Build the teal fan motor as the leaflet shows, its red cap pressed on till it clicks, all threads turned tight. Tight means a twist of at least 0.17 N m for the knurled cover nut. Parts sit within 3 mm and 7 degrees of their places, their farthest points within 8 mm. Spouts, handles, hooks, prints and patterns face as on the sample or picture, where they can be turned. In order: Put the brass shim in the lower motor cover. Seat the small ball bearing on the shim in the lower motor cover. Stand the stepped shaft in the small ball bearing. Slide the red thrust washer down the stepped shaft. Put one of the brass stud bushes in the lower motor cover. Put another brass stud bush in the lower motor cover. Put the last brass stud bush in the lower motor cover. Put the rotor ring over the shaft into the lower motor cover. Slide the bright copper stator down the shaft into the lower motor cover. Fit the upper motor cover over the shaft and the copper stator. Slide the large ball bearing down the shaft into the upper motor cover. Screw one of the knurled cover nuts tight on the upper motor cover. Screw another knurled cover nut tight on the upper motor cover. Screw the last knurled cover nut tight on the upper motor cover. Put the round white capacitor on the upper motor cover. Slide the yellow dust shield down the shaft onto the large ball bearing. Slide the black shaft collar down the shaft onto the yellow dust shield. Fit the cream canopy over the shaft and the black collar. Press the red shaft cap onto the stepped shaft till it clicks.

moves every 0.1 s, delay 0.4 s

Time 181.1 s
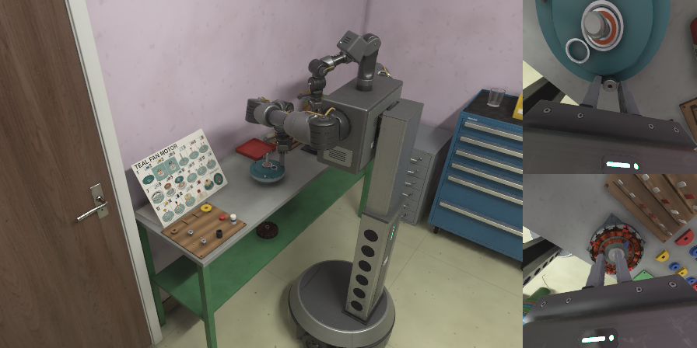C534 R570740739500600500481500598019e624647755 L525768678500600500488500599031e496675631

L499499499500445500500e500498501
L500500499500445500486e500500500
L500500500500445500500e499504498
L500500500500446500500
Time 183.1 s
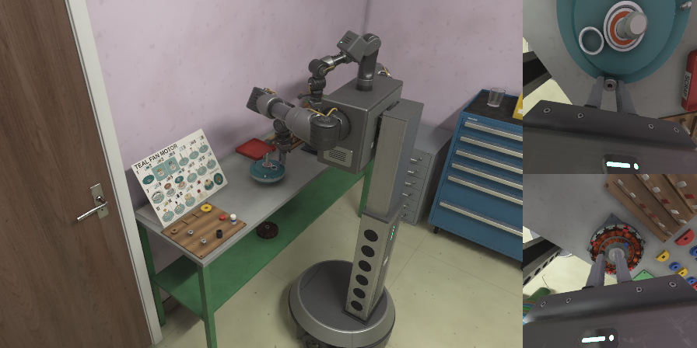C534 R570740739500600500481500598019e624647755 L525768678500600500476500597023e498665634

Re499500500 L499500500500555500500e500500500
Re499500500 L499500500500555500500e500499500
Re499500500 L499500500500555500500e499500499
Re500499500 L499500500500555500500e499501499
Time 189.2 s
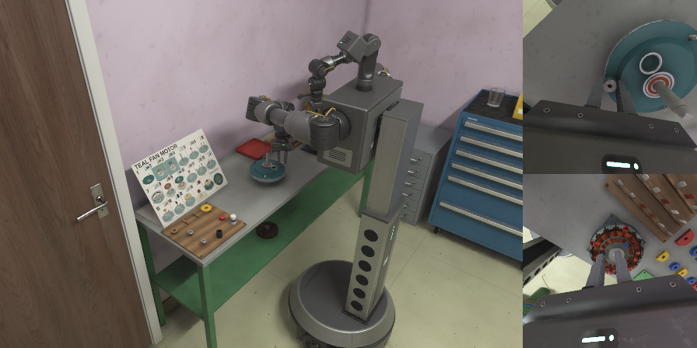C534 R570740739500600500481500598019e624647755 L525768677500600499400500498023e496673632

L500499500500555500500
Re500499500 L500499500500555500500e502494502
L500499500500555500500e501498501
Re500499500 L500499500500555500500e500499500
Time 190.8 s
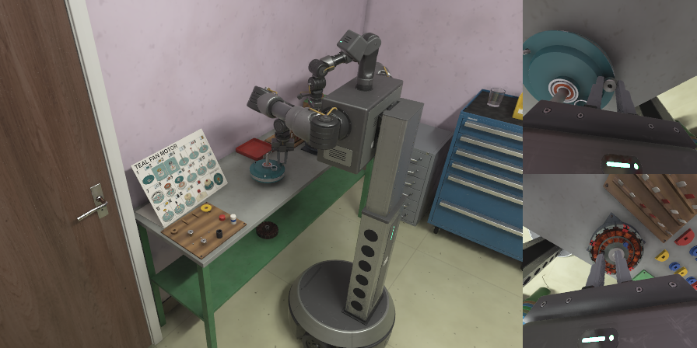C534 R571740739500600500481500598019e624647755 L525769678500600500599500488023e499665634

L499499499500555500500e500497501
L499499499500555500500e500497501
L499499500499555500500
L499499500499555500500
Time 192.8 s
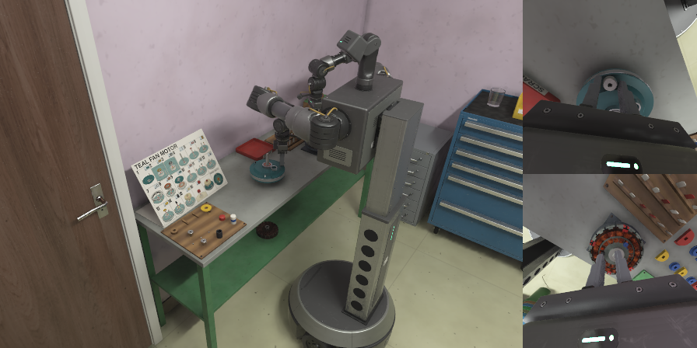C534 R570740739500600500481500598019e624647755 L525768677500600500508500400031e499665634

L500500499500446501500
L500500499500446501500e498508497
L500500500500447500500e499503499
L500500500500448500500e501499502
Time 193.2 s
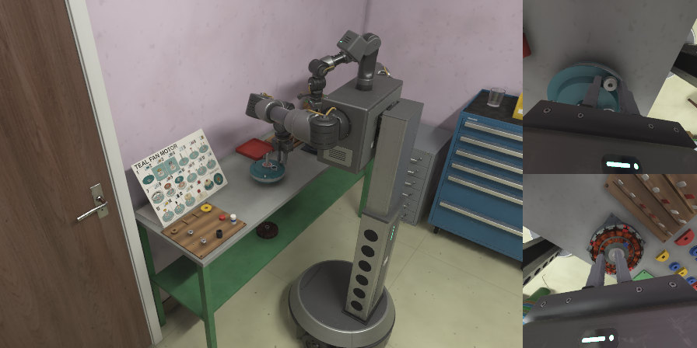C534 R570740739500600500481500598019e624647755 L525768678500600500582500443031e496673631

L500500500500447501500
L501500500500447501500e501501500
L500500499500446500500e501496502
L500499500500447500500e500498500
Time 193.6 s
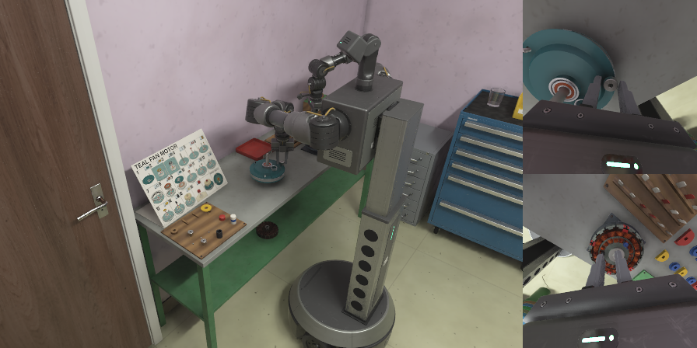C534 R570740739500600500481500598019e624647755 L525768678500600500598500519031e496675631

L500500500500446500500e500501500
L500500500500446500500e500501500
L500500499500447500500e500498501
L500500499500447501500
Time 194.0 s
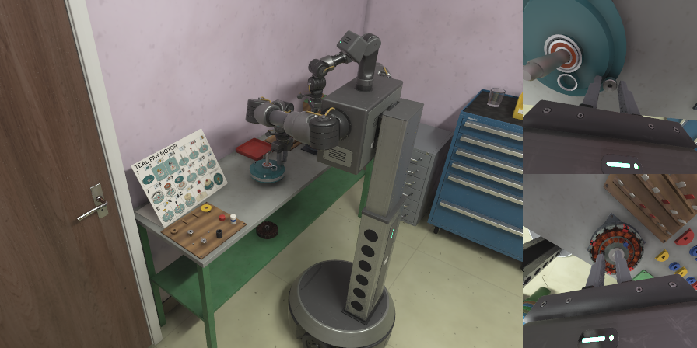C534 R570740739500600500481500598019e624647755 L525768678500600500564500577031e496675631

L500500500500447501500e500501499
L500500500500446500500e500498500
L500499500500447500486e501496502
L501500499500446500500e500501500
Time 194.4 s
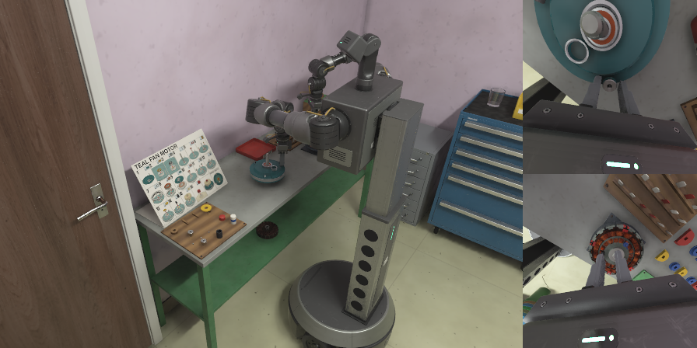C534 R570740739500600500481500598019e624647755 L525768677500600500490500599031e496675631

L500500500500447500500e500500500
L500500500500461500500
L500499500500482500500
L499499500500509500477
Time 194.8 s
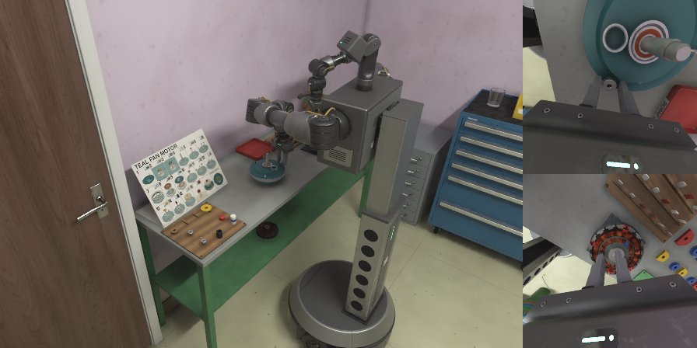C534 R570740739500600500481500598019e624647755 L525768677500600499422500562031e496675631

L499499500500535500500
L499499500500550500500e503484505
L500499500500554500500
L500499500500553500500
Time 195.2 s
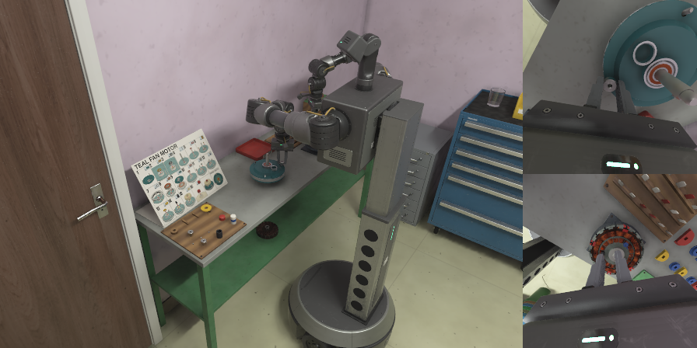C534 R570740739500600500481500598019e624647755 L525768677500600499401500512023e496676631

L500499500500554500500
L500499500500553500500e506483506
L500499500500554500500e505486504
Re500501500 L500499500500554500500e502493502
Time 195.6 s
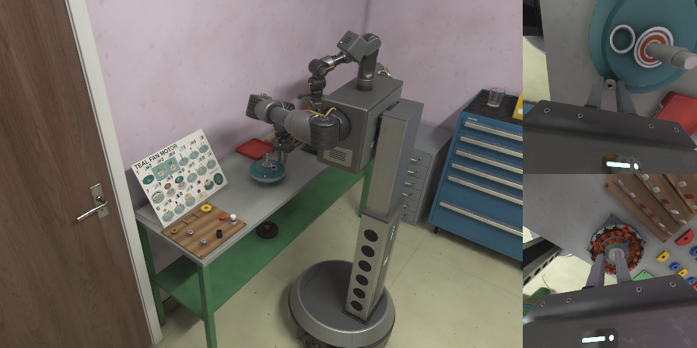C534 R570740739500600500481500598019e624647755 L525768678500600500434500575023e497670633

L500499499500554500500e499500500
L500499499500554500500
L500499499500554500500e500498501
L500499499500554500500e499500500
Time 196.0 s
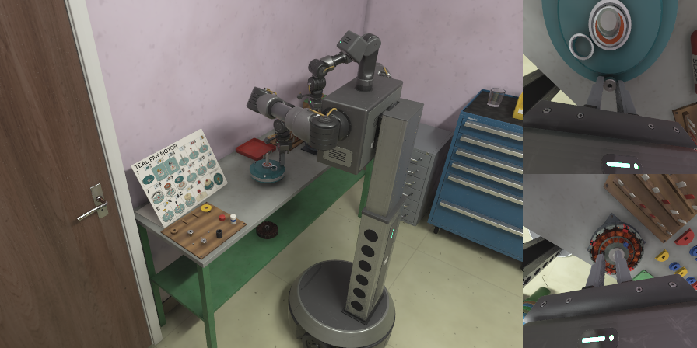C534 R570740739500600500481500598019e624647755 L525768678500600500497500600023e499665634

Re500499500 L500499499499553500500e499502499
Re499499500 L500499499499554500500e499502500
L499499499500553500500e499500501
L499499499500554500500e500497501
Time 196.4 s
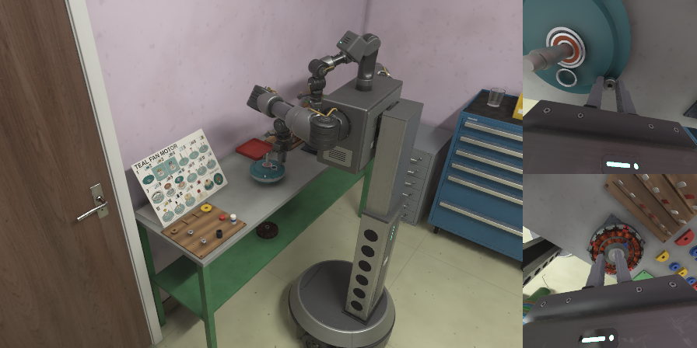C534 R570740739500600500481500598019e624647755 L525768678500600500576500565023e499664634

L499499499499553500500e501500501
L499499499499554500500e501499501
L499499499500554499500e499498500
L499499499500554499500e498500499
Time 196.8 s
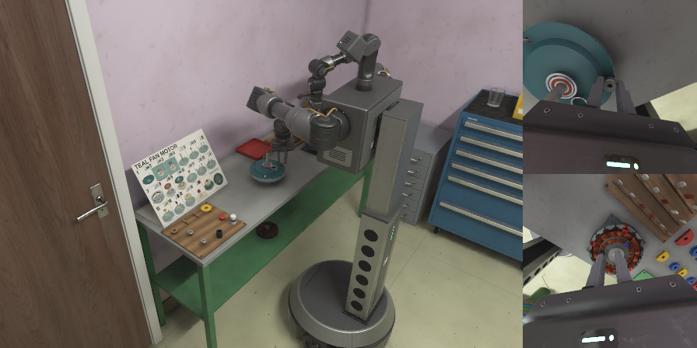C534 R570740739500600500481500598019e624647755 L525768678500600500600500501023e499665634

L500499500500554500500e501499501
L500499500500554500500e500501501
L501499500500555500500
L500499500500541500500
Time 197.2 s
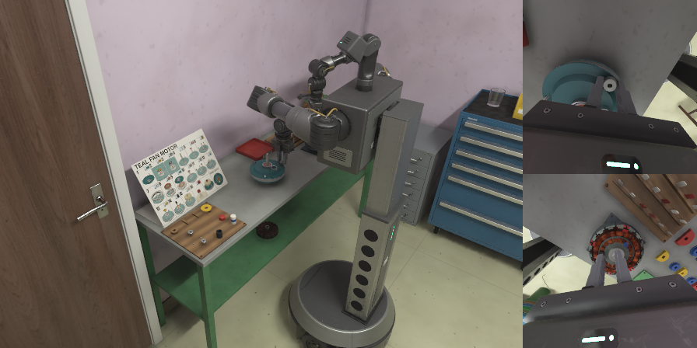C534 R571740739500600500481500598019e624647755 L525768677500600500571500429023e499665634

L500499499500519500500
hold
hold
L500499499500500500511
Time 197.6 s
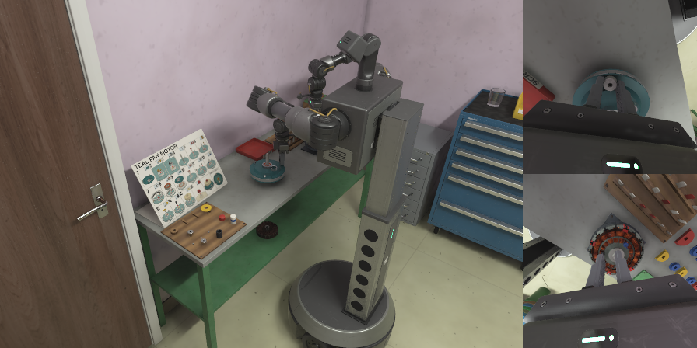C534 R570740739500600500481500598019e624647755 L525768678500600500500500400024e499664634

hold
hold
L500500500
hold
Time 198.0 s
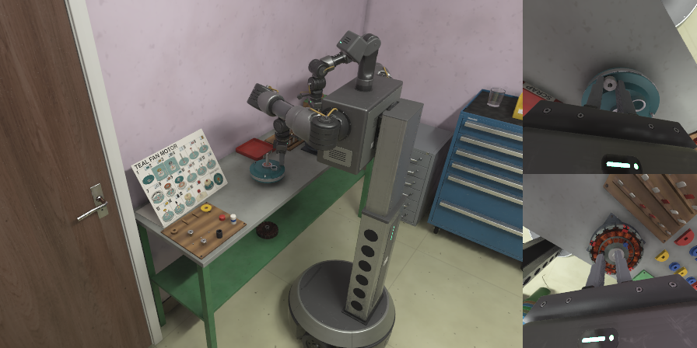C534 R570740739500600500481500598019e624647755 L525768678500600500483500401023e500663635

hold
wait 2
L500491500
L500481499
L498467498
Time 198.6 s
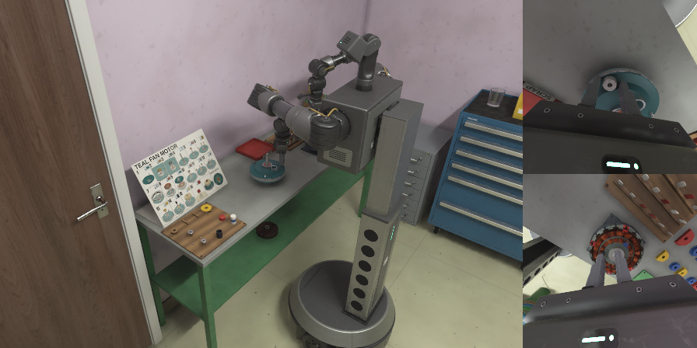C534 R570740739500600500481500598019e624647755 L525768678500600500483500401034e500663635

L496459494
L490460488500496500500
L484468480499490500507
L478481474499483499500
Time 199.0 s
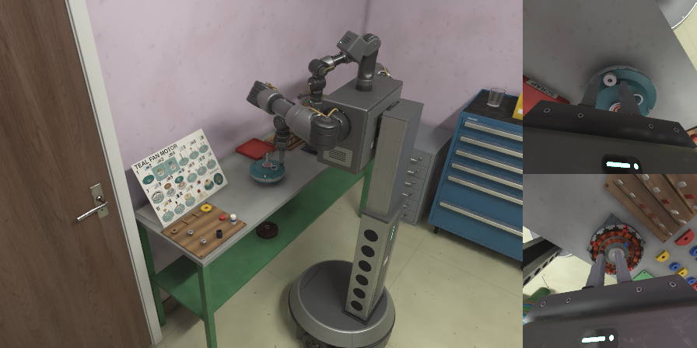C534 R570740739500600500481500598019e624647755 L525763677500600500483500401034e499659634

L475491470500479499500
L471499466500477500500
L469503463500477500500
L469504461499477500500
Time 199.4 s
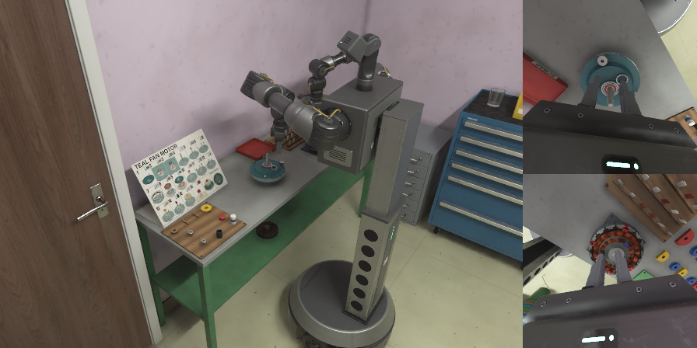C534 R571740739500600500481500598019e624647755 L520747671499600500493500400036e493647628

L468504461499476500500
L468505462500477500500
L468505461500477500500
L468505462500477500500
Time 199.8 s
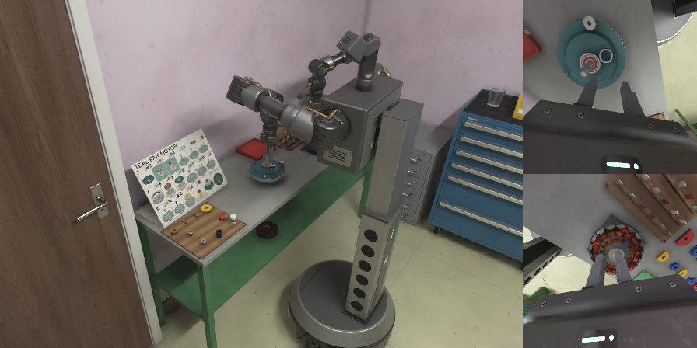C534 R570740739500600500481500598019e624647755 L507747656500600500527500404041e480647614

L468505462500477500500
L468505461499477500500
L468504461499477500500e488501457
L469504462500477501500
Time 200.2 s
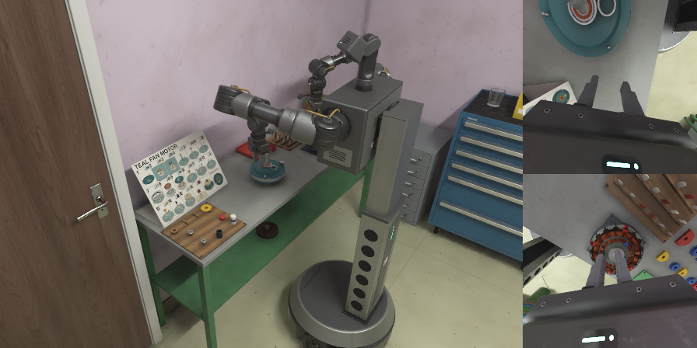C534 R570740739500600500481500598019e624647755 L494749640500600500558500419041e469649596

L468504462500476501500
L469505462500477500500
L468504462500477500500
L468504462500477500500
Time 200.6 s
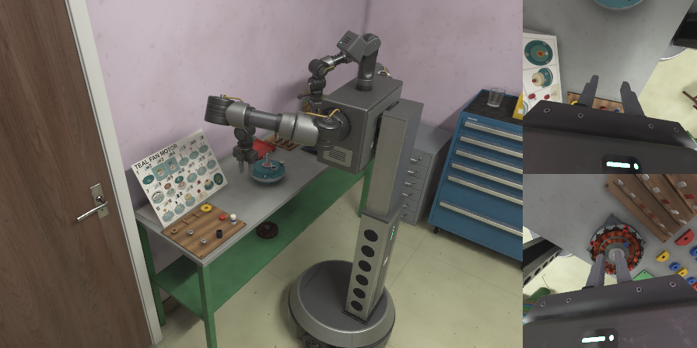C534 R570740739500600500481500598019e624647755 L480751623500600500583500444041e462651577

L468504461499477500500
L469505461499477500500e503502462
L468505462500477501500e505502465
L468504463500477501500e506502468
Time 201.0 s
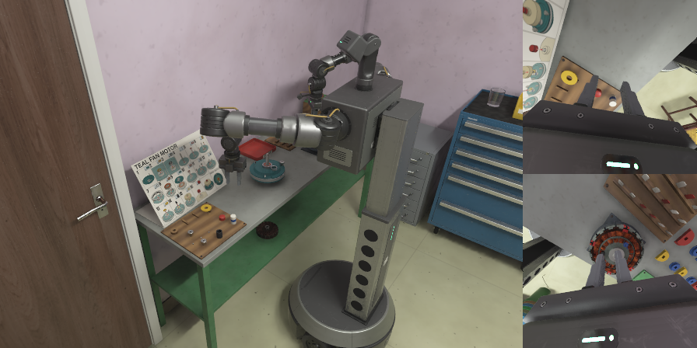C534 R570740739500600500481500598019e624647755 L465753605500600500598500480041e459653552

L468504462500477500500
L468504462500477500500
L469505462500477501500
L468505462499477501500e506512476
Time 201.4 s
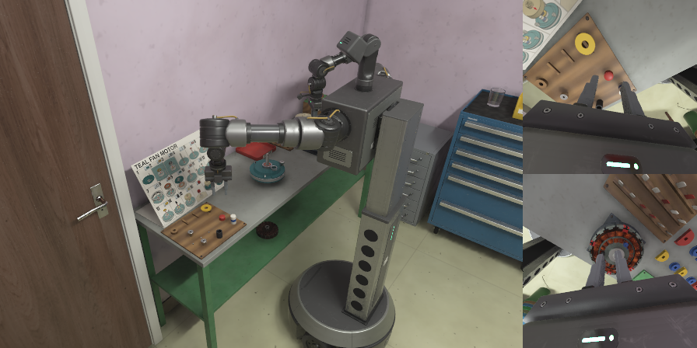C534 R570740739500600500481500598019e624647755 L453755590500600500600500510041e461654540

L469505463499477500500
L472509466500477500500
L476514471500479501500
L482521479499486501500
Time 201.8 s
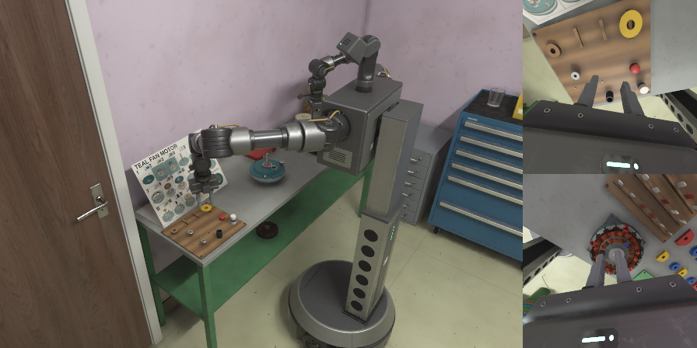C534 R570740739500600500481500598019e624647755 L437757572500600500588500547041e464658525

L489525487500494501500
L494524493500498500500
L497519497
L499510499
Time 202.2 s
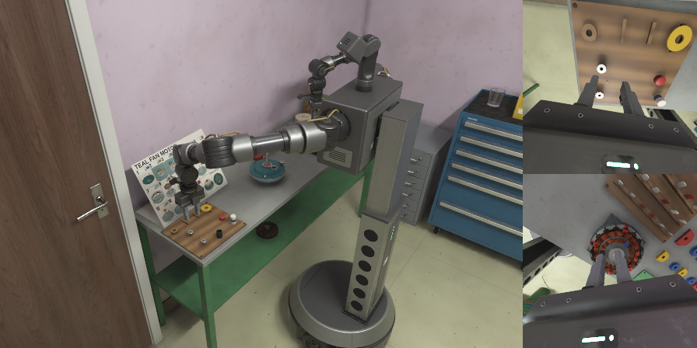C534 R570740739500600500481500598019e624647755 L428762560500600500572500570041e465662522

hold
L501500500
hold
hold
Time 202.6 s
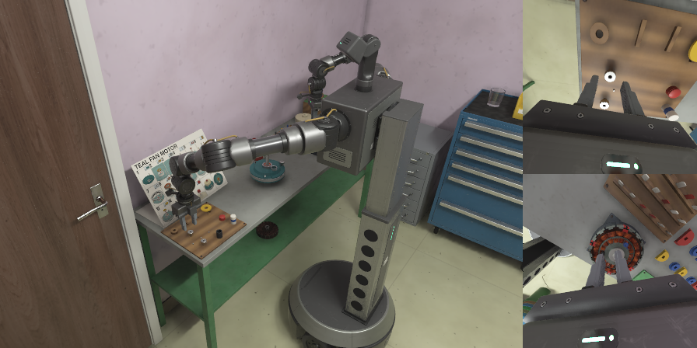C534 R570740739500600500481500598019e624647755 L425771557501600500570500572041e465667524

hold
L500507500
L500514500
L500518500
L500516501
